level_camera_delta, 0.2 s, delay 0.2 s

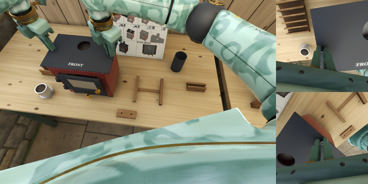R -110 398 375, 0 100 -1, 76 -1 -65, 9. L -360 398 406, -1 100 0, 88 1 -47, 9. Base. Head -14 64. Camera 654, 0 90 44, 100 0 0

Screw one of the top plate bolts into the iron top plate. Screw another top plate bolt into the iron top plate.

R500501500500597499491 L501500501500599500491 B500500500
